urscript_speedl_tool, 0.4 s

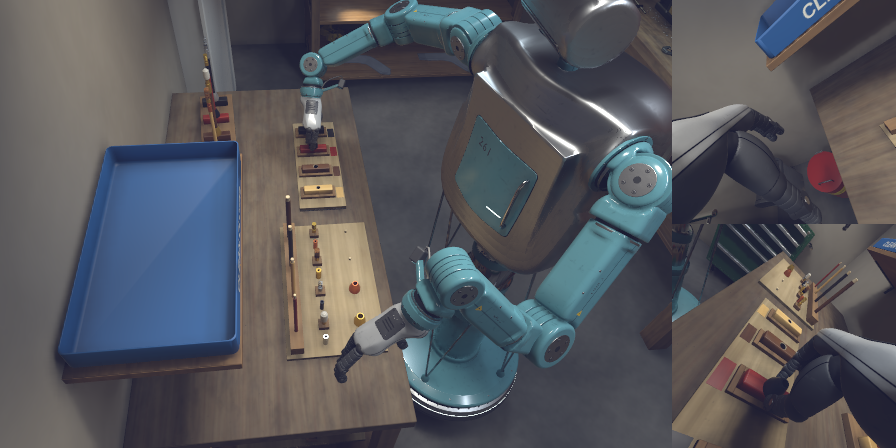R -28 1051 1171, -3 100 -3, -6 -3 -100, 13, tips 15 26 124, 15 63 126, 6 45 63. L 92 811 381, 0 100 0, 91 0 43, 96, tips 15 12 123, 21 -106 124, 4 -106 125. Base. Camera 1104, 3 77 63, 100 -4 0

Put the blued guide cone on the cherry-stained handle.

speedl(in_tool([-0.001, -0.001, 0.001, 0.00, 0.00, 0.00]), a=5) # right
rq_move(203) # right
set_thumb([-0.003, -0.040, 0.007]) # right
set_index([-0.004, 0.042, 0.009]) # right
set_middle([0.000, 0.000, 0.000]) # right
speedl(in_tool([0.000, 0.000, 0.000, 0.00, 0.00, 0.00]), a=5) # left
rq_move(0) # left
set_thumb([0.000, 0.000, 0.000]) # left
set_index([0.000, 0.000, 0.000]) # left
set_middle([0.000, 0.000, 0.000]) # left
set_base([0.000, 0.000, 0.000])
